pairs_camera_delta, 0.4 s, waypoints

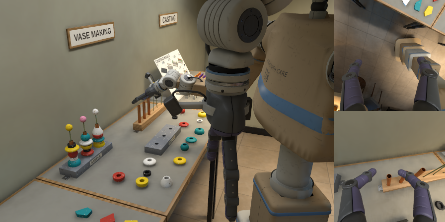R -134 -57 1414, -66 36 66, 59 -30 75, 50, tips 0 -39 146, 0 28 147. L 84 106 453, 1 93 38, -3 -38 93, 126, tips 0 75 146, 0 -74 147. Base. Camera 640, -1 -93 -38

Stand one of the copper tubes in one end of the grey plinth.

R: position x=-1 y=+14 z=+8 rotation rx=+0.0 ry=-0.1 rz=+0.0 grip=-26 thumb thumb_x=+0 thumb_y=+19 thumb_z=-3 index index_x=+0 index_y=-21 index_z=-6 | L: position x=+0 y=+0 z=+0 | base forward=+0 left=+0 turn_left=+0.0
